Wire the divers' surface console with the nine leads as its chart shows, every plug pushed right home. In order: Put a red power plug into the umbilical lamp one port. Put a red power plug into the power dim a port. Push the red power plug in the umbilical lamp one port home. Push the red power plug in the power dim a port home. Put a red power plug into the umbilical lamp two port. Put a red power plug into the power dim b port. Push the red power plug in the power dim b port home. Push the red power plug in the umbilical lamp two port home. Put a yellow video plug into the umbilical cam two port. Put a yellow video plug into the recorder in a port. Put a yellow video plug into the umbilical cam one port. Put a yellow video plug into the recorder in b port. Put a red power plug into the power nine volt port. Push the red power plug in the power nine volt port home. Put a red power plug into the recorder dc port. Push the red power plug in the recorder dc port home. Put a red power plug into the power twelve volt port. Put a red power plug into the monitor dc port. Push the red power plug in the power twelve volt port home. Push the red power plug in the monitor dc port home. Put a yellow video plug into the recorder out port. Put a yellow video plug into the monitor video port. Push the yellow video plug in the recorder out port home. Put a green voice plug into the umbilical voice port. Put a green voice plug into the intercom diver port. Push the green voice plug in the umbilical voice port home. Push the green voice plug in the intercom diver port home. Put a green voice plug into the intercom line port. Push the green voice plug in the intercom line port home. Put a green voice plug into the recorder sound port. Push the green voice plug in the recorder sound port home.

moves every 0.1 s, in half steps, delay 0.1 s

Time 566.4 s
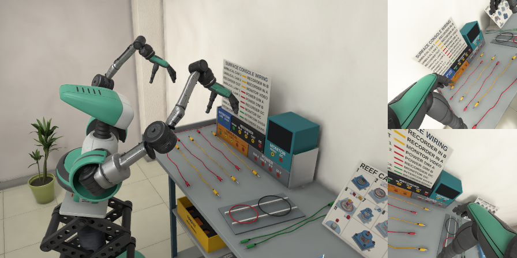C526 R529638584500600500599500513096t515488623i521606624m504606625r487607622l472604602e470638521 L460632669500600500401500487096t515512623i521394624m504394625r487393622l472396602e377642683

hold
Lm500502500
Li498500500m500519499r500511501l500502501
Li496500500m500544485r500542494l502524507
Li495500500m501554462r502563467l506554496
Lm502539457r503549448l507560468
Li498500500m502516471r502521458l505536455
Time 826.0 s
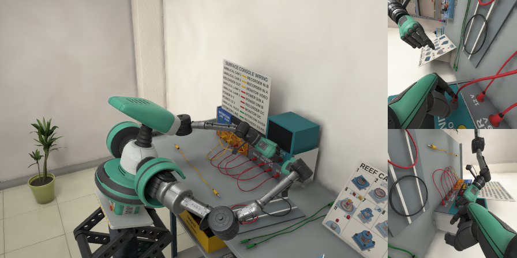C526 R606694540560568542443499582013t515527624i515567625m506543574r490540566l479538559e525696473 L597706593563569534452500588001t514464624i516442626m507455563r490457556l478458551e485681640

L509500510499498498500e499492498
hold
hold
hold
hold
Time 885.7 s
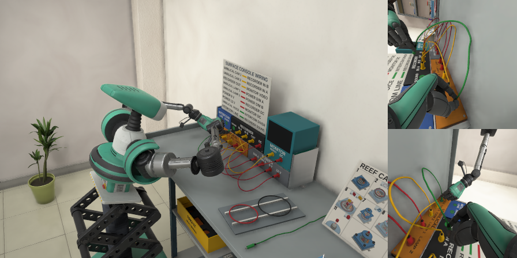C526 R542699659571550550443500582000t513537624i516559625m507544566r490542559l479541553e516671532 L531729710562571533453500588000t517463624i518446626m506456569r490460561l479460555e410687730

L521498517
L519498515m500500497r500499497l500499498
hold
hold
Lm500499498r500499499l500499499
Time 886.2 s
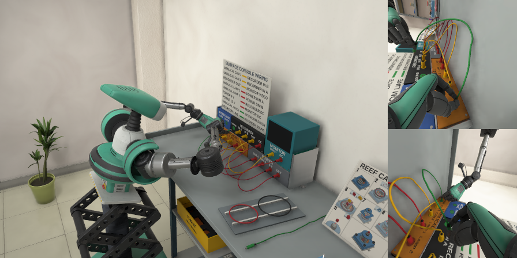C526 R542699658571550550443500582000t513537624i516559625m507544566r490542559l479541553e516671532 L533728711562571533453500588000t518463624i518446626m506456564r490459557l478459552e412687730

hold
L509502510t498494497i500507497m500500501r500500501l500500501
L507500509t497503499i498496499m500501507r500501504l501503503
L506500507t497509500i497489500r500501508l501502507
L503498503t497510501i497488500m500500505e500494500
L498500499t498508501i498490500l500500504e500494500
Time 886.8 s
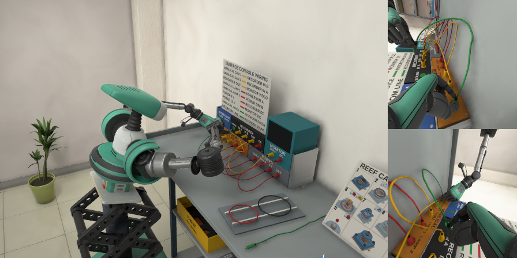C526 R543699659571550550443500582000t513537624i516559625m507544566r490542559l479541553e516671533 L534728712562571534453500588008t515470624i515437625m506456570r490460564l479461557e412687730

R498498501 L492494494t500503500i500496500m500500502r500500502e492492500
R492496508498500501500 L487478491i500499500m500500502l500500501
R487498520497500503500 L478462488i500501500m500500502
R481498536496502507500 L464448481500502500500m500500502
R476496548494502510500e509478554 L452434478500504500500m500500502
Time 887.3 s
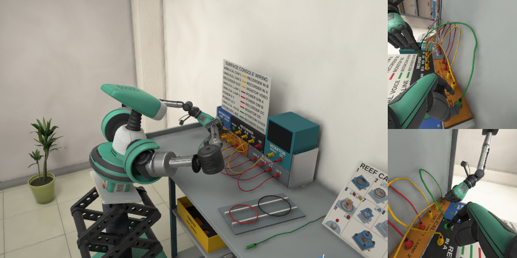C526 R540699663570553548443500582000t513537624i516559625m507544566r490542559l479541553e517669537 L529721709562571533453500588013t515473624i515433625m506456573r490460566l479461559e407684730

R468496557493502510500e507472562 L442428485499504498500
R467496559493502510500e506478567 L433430498499504498500
R467494559493500510500e503478568 L431438522500506500500
R467496559493500510500 L431448542500506500500
R467492561494502510500 L432450554500506500500
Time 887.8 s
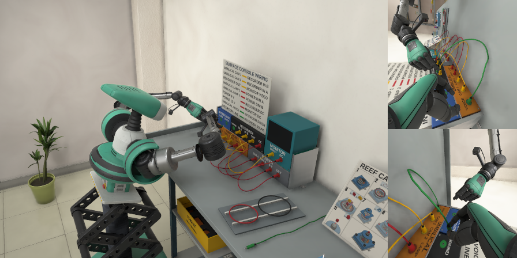C526 R532698678565563544444500583000t513537624i516559625m507544566r490542559l479541553e519663555 L512704711565570531457500590013t515473624i515433625m506457574r490459566l479461559e391683730

R469498561493502512500 L433452556500506500500
R485506556493502512500 L433452558502506499500
R502514549493502512500 L436454560501504498500
R519522536494500510500 L451466562499504498500
R530522525496500507500 L473484560500506500500
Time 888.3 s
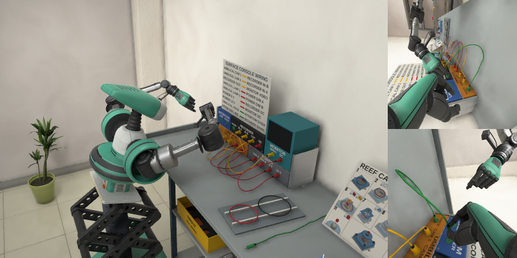C526 R529701692558572538445500584000t513537624i516559625m507544566r490542559l479541553e518664571 L496692726568568528461500592013t515473624i515433625m506457574r490459566l479461559e379685727

R532516516t503508498e502514520 L505506546
R527510513499500502500t503507498i500496499e499508519 L532518533500504500500
R524504510 L537516521e532492510
R517502510i500495499 L531508514e524488506
Rt501506498 L517500508
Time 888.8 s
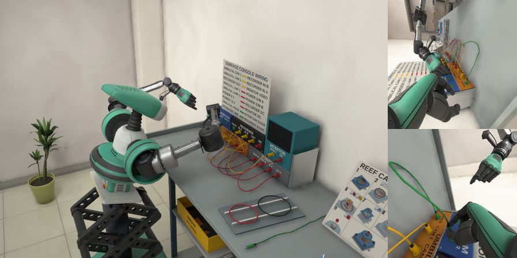C526 R536704696556574537446500584000t514537624i516560626m507544566r490542559l479541553e518667576 L501695735568568526464500593013t515473624i515433625m506457574r490459566l479461559e385684729

R502500499
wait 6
R500498500
hold
hold
R499498498t500505499i501493498
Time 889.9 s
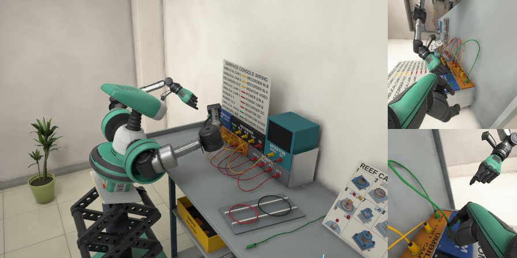C526 R537704696556574537446500584000t514537624i516560626m507544566r490542559l479541553e518667576 L502695735568568526464500593013t515473624i515433625m506457574r490459566l479461559e385684729

R502498499500498500500
R505500503500492500500
R507502504501488502500
R507500504501488502500
R505500503501492502500t501507498i501495499
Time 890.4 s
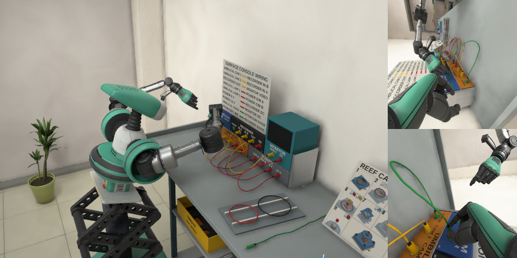C526 R538704697553574540441499581000t513536625i516559626m507544566r490542559l479541553e519671576 L502695735568568526464500593013t515473624i515433625m506457574r490459566l479461559e385684729

R501500502500496500500
hold
hold
R498498499500506500500
R498498501500512500500
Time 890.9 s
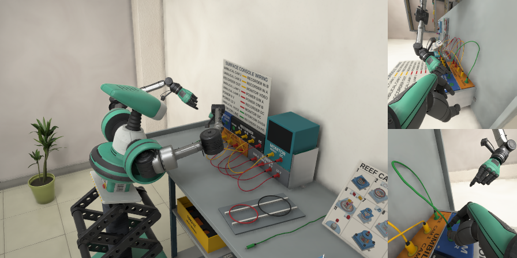C526 R538705697552574541439499579000t512537624i516559626m507544566r490542559l479541553e519671577 L502695735568568526464500593013t515473624i515433625m506457574r490459566l479461559e385684729

R498496501499514498500
R496498501499512498500
R498498501500508500500
hold
hold
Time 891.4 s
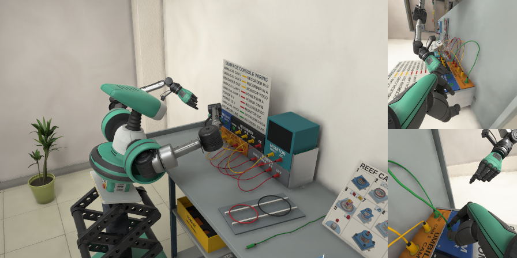C526 R538704697556574536447499585000t512537624i516559626m507544566r490542559l479541553e518668577 L502695735568568526464500593013t515473624i515433625m506457574r490459566l479461559e385684729

hold
R498500501498502501500
R501500502
R504500505498502501500t503506498i501494498
R508500506
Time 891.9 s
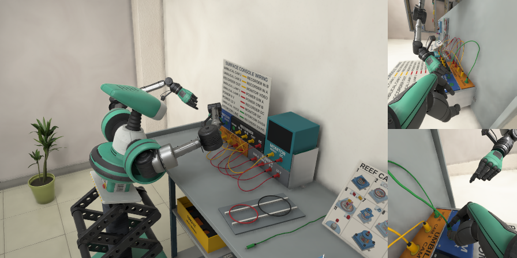C526 R538704698557575534448500585000t512537624i516559626m507544566r490542559l479541553e518668578 L502695735568568526464500593013t515473624i515433625m506457574r490459566l479461559e385684729

hold
R502498501
hold
hold
hold
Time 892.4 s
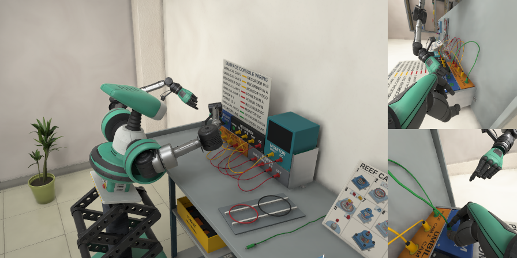C526 R539704698556575534448500586000t513537624i516559626m507544566r490542559l479541553e518668579 L502695735568568526464500593013t515473624i515433625m506457574r490459566l479461559e385684729

hold
R502500499t501508498i500493498
R504500501t502509497i501492497m500500499r500500499l500500499
R504500501m500500498r500501498
R505500503501498498500l500501498 L500500500
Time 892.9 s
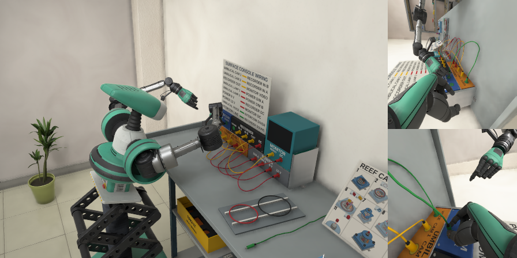C526 R540704698556575534448500585000t514537624i516558625m507544565r490542558l478541553e518669579 L502695735568568526464500593013t515473624i515433625m506457574r490459566l479461559e385684729

R507500502t501509497m500501498r500501498
R507500502t501510497i501491497
Rt500511496i501489496
R504500501t500513495i502487495
Rt500515495i502485495
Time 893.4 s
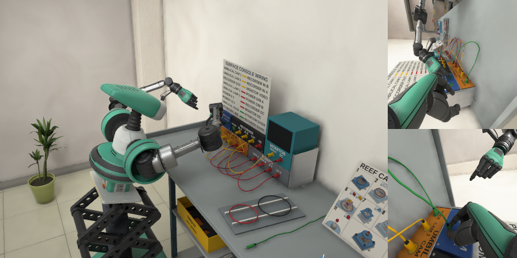C526 R540704699557574535447500585000t514538624i516558625m507545563r490543556l478542551e518669579 L502695735568568526464500593013t515473624i515433625m506457574r490459566l479461559e385684729

Rt501517494i503483494
Rt501519493i503481492
R506498500499498502500t501518493
R507498502497496505500
R507500502497496505500
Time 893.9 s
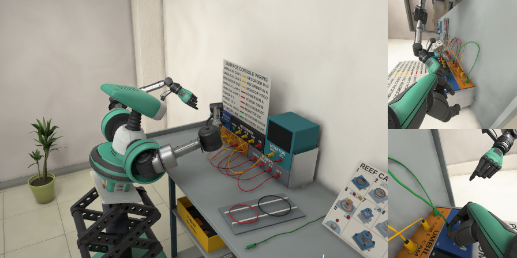C526 R541704699555576535446500584000t514538624i516557625m507545563r490543556l478542551e518670580 L502695735568568526464500593013t515473624i515433625m506457574r490459566l479461559e385684729

R507500502
hold
R504500501
R504500501
hold
Rt500514495i502486495
Rt500505499i501495499
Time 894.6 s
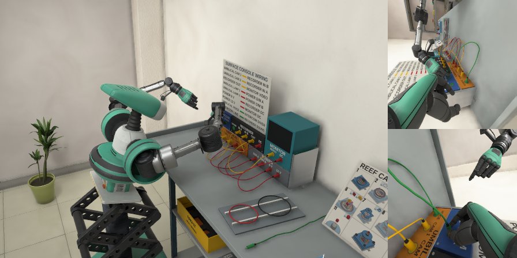C526 R541704699554577535445500584000t514538624i516557625m507545563r490543556l478542551e518671581 L502695735568568526464500593013t515473624i515433625m506457574r490459566l479461559e385684729

R502500499t500499500i500501500
Rt500499500
R500500500t500498499i500501499
Rt500498500i500502500
R496500499t500496500i499504500
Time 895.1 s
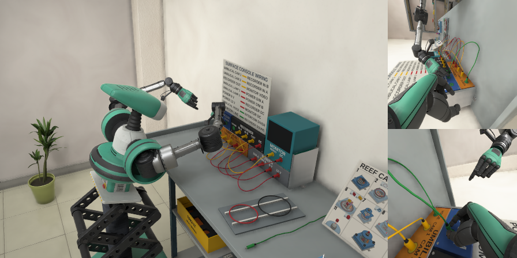C526 R541704699554577535445500584002t514535624i516559625m507545563r490543556l478542551e518671580 L502695735568568526464500593013t515473624i515433625m506457574r490459566l479461559e385684729

R491502496503506495500t500496500i499503500m500500501r500499501l500500501
R483504492506512490500m500498504r500498503l501498503e495466481
R481504491505512488500t501498500m500497505r500497504l500499503
R481504491504510491500m499500505r500499506l500498505
R488502493503506495500m499500504r500499504l500499503
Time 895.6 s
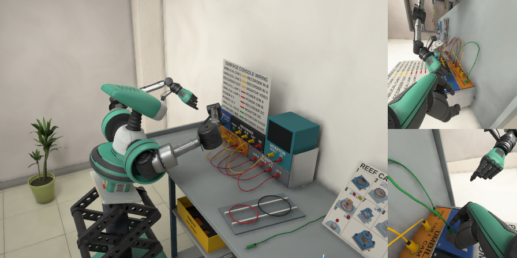C526 R538705697561572533451501587007t514531624i515563625m507543567r490541560l478541554e517664577 L502695735568568526464500593013t515473624i515433625m506457574r490459566l479461559e385684729

Rr500500504l500500503
Rm500500502l501500502
R500500500m500500502r500500502
Rm500500502
Rm500500502r500500501l500500501
Rm500500502
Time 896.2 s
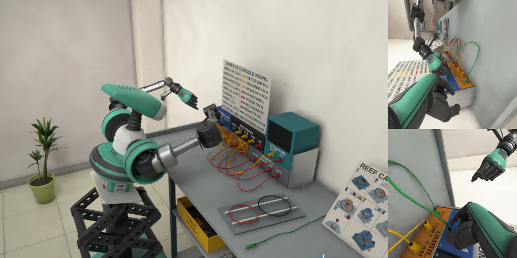C526 R537705697563571533453501588007t515531624i515563625m506543573r490540566l478539559e517664577 L502695735568568526464500593013t515473624i515433625m506457574r490459566l479461559e385684729

Rm500500502
Rt500503500i500496500
Rm500501501
R498500499t500503500i500496500
Rt500503500i500496500
Ri500496500
Rt500503500i501495500
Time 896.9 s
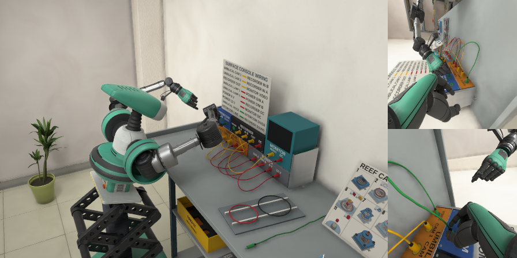C526 R537706697563571533453501588001t515535624i516558625m506544574r490540566l478539559e517663577 L502695735568568526464500593013t515473624i515433625m506457574r490459566l479461559e385684729

Rt500503500i501495500
Rt500503500
Rt500502499i500497498
Rt500508498i501491497m500500498r500500498l501500499
Rt501512496i502487495m500500497r500500497l501500497
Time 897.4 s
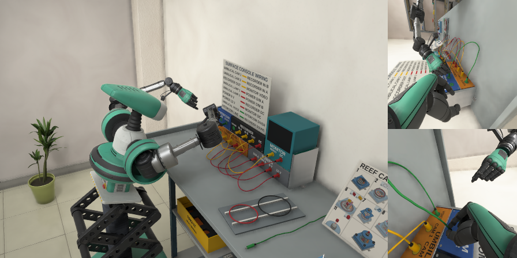C526 R537706697563571533453501588000t515536624i516554625m506544574r490540566l478540559e517663577 L502695735568568526464500593013t515473624i515433625m506457574r490459566l479461559e385684729

Rm500500497r500500497
R505498503m500500497r500500497l501500498
R510498506m500500497r500500497l500500498
R514496506m500500497r500500497l500500498
R519498507
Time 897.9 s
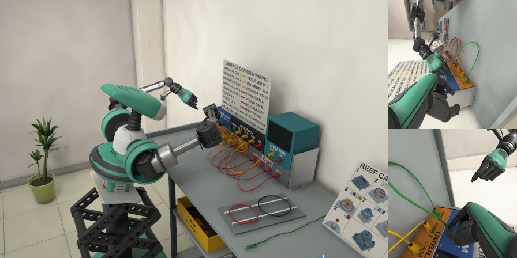C526 R537705697562571533453501588000t516537624i516553625m506544569r490540561l479540555e517664578 L502695735568568526464500593013t515473624i515433625m506457574r490459566l479461559e385684729

R523498508m500500497r500501497l500501498
R525500507
R527500507m500500497r500501498l500501498
hold
Rt498507498i501493498m500501498r499501499l500501499
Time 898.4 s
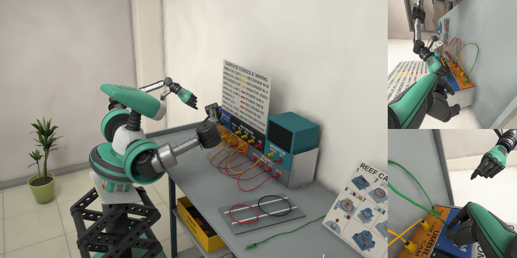C526 R539704698562571533452501588000t518537624i517553625m507544565r490541558l478541552e517665579 L501695735568568526464500593013t515473624i515433625m506457574r490459566l479461559e385684729

Rm500500501r499501500l500500501
hold
R519504501t498506498i501495498m500500502r500500502
R515504500t497500499i500502499m500501503r500499504l500500502e500496500
R509502502t497493500i499510500m500500506l501497504e496492501
R504502501t497491500i498512500l500499503
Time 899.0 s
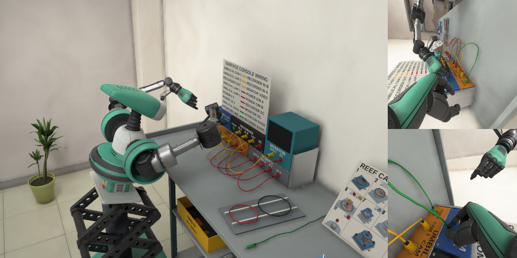C526 R539704698562571533453501588000t517535624i517556625m507545569r490541561l478540555e516664579 L502695735568568526464500593013t515473624i515433625m506457574r490459566l479461559e385684729

R498500501t498491501i498512501r500500502l500500502
R492498500t499495500i499506500m500500502r500500502l501500502
R487486497t500499500i500501500r500500502l501499503 L500496494
R481470491500502500500m500500502r500500502 L506498486
R468456484502510499500r500500502 L514498475500498500500
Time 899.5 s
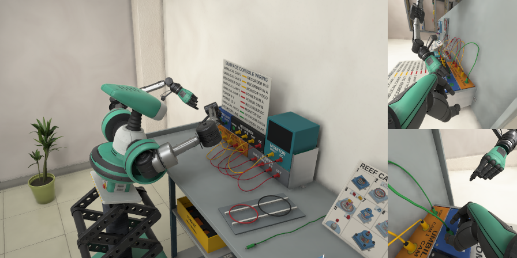C526 R537702698563571532453501588013t515527624i515567625m507544573r490541564l479539559e516662578 L503695734568568526464500593013t515473624i515433625m506457574r490459566l479461559e386684729

R454450478502522499500m500499501 L521496465
R450456470502530499500r500499501e468436490 L524494460499498498500
R457466464502534499500e467440486 L527496457499498498500
R470478454502536499500 L529496454
R488488443500538500500 L529496454500498500500
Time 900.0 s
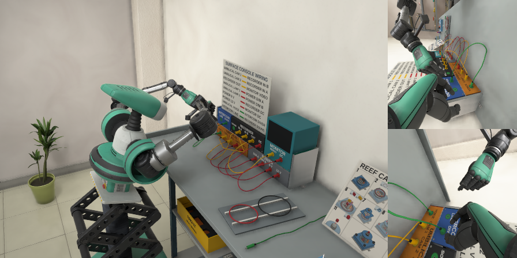C526 R527692689570570517477499597012t515527624i515566625m507543574r490540566l479539559e509648574 L509694724568568527462501593013t515473624i515433625m506457574r490459566l479461559e390683730

R499492436500538500500 L531496454
R502494433500536500500 L529496454498498499500e521486502
R504496432500536500500 L529494454
R504498432500536500500 L527494455499498498500
R506496432499538498500e498494480 L529496454
